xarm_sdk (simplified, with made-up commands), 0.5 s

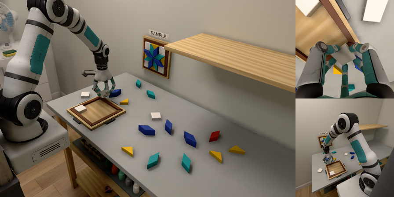R 552 193 68, 1 1 -100, 100 1 1, 51, tips 0 -35 147, 31 -10 147, 19 27 147, -19 27 147, -31 -10 146. Base. Camera -114 -735 722, 64 56 -52, 68 -73 4
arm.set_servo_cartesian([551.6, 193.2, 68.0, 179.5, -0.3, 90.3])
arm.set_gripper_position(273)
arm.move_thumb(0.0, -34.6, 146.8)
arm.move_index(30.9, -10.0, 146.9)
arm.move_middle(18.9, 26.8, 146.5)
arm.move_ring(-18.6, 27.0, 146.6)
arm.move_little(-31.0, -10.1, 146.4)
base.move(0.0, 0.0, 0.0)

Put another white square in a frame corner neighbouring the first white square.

arm.set_servo_cartesian([515.7, 196.8, 53.6, 179.9, -0.4, 89.8])
arm.set_gripper_position(195)
arm.move_thumb(0.0, -29.8, 145.2)
arm.move_index(26.6, -8.7, 145.6)
arm.move_middle(16.8, 22.9, 145.3)
arm.move_ring(-17.2, 22.1, 145.3)
arm.move_little(-26.5, -8.1, 145.2)
base.move(0.0, -0.1, 0.0)
